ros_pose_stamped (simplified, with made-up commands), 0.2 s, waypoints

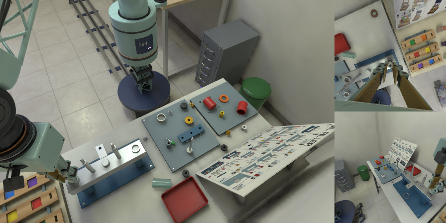R 839 -587 188, 0 0 -100, -50 -87 0, 19. Base. Camera 1126 -412 764, -48 28 -83, 50 86 0
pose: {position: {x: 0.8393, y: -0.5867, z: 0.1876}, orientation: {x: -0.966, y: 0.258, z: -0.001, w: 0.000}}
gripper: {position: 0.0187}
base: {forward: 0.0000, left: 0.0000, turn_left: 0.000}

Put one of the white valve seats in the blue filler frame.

pose: {position: {x: 0.8402, y: -0.5870, z: 0.1826}, orientation: {x: -0.966, y: 0.258, z: 0.000, w: 0.000}}
gripper: {position: 0.0114}
